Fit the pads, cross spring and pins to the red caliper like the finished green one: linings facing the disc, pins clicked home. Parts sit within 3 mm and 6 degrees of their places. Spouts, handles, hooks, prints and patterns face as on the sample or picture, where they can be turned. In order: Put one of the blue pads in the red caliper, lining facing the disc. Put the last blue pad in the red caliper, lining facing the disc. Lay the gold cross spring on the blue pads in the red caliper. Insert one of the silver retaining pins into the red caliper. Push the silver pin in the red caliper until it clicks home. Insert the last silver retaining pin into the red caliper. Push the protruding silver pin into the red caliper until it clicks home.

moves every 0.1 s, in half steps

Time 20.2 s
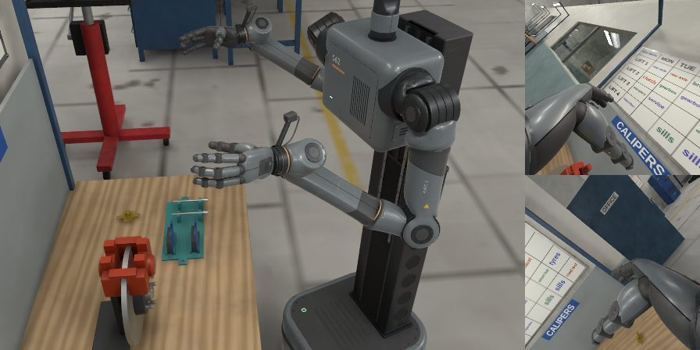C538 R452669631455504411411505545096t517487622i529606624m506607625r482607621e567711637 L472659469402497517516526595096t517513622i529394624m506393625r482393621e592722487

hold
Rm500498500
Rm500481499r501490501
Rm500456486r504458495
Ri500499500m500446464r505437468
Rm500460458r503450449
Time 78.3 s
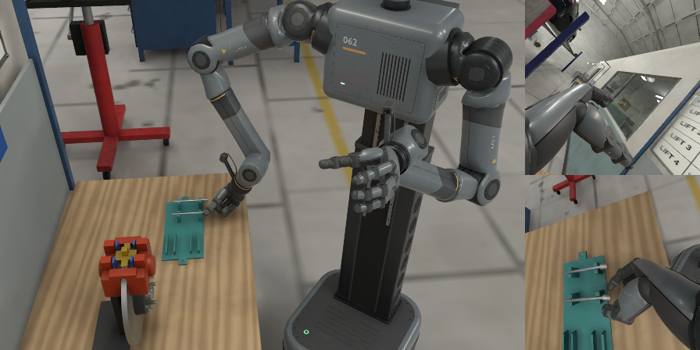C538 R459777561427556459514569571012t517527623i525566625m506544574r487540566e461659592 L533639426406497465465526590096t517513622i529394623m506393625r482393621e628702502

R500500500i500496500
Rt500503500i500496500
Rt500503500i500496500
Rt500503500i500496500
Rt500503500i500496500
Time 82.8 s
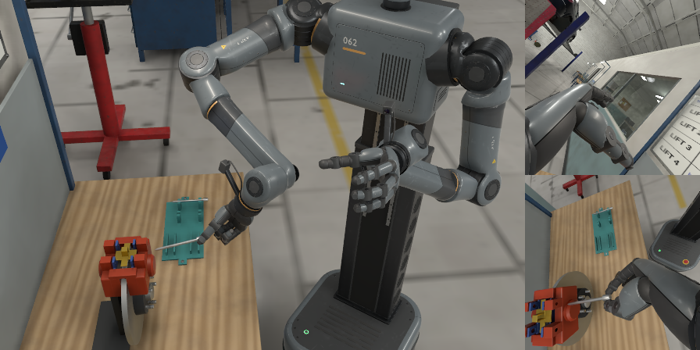C538 R467720472427555460514570570000t517534623i524557625m506544566r487542559e462648544 L533639426406497465465526590096t517513622i529394623m506393625r482393621e628702502

hold
R499502498500504506500
R494502494500510515500
R492504493498514520500
R494504494498512520500
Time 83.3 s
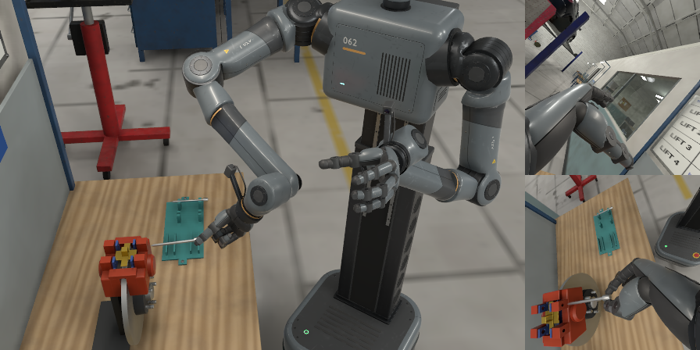C538 R465721471418546465511572569000t517534623i524557625m506544566r487542559e464650540 L533639426406497465465526590096t517513622i529394623m506393625r482393621e628702502

R495502496498508514500
R496500499498504506500
hold
hold
hold
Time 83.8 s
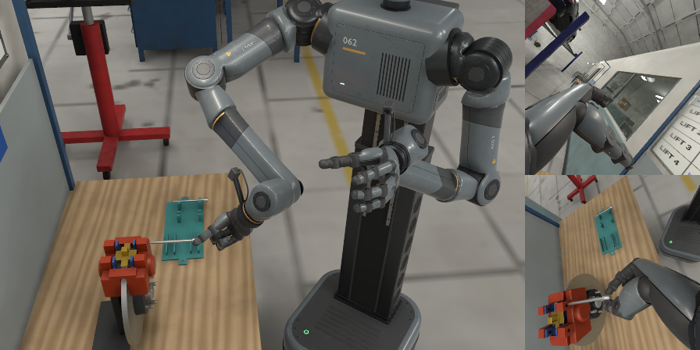C538 R465721471415542467510573568000t517534623i524557625m506544566r487542559e466651538 L533639426406497465465526590096t517513622i529394623m506393625r482393621e628702502

R500500500499500502500
R500500500499498504500
R498502501
R494500500
R490500499
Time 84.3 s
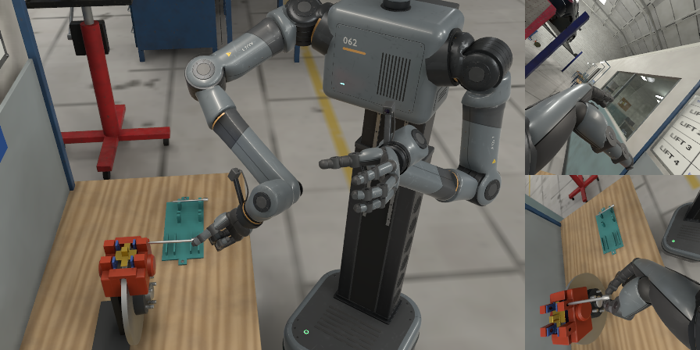C538 R464721471415541466508573568000t517534623i524557625m506544566r487542559e465651538 L533639426406497465465526590096t517513622i529394623m506393625r482393621e628702502

R490500499
R490500499
R490498499
R492498500
R496500501
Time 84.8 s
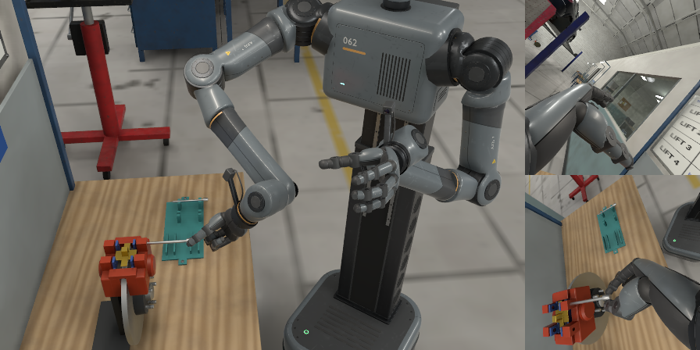C538 R461721471415541466508573568000t517534623i524557625m506544566r487542559e465650539 L533639426406497465465526590096t517513622i529394623m506393625r482393621e628702502

hold
hold
hold
R490498499
R480498498
R471500498
